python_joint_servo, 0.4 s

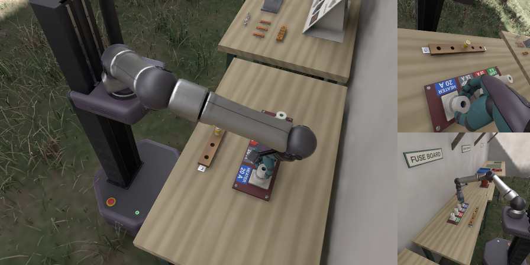R joints 37 65 53 56 -27 91 -125, 600 -118 73, 13 -17 -98, -61 77 -21, 30, tips 15 25 124, 24 69 125, 6 70 125, -10 40 64, -21 39 57. Torso joints 655. Base. Camera 584 -614 848, -23 57 -79, 93 37 0
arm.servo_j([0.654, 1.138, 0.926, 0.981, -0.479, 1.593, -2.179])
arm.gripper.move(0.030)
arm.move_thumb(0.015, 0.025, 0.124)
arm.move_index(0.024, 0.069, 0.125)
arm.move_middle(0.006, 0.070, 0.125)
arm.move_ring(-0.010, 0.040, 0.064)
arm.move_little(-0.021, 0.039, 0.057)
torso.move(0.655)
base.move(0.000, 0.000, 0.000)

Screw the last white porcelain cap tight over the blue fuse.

arm.servo_j([0.799, 0.952, 0.817, 1.295, -0.245, 1.006, -1.278])
arm.gripper.move(0.014)
arm.move_thumb(0.017, 0.043, 0.119)
arm.move_index(0.023, 0.060, 0.123)
arm.move_middle(0.006, 0.061, 0.122)
arm.move_ring(-0.010, 0.040, 0.059)
arm.move_little(-0.020, 0.039, 0.055)
torso.move(0.654)
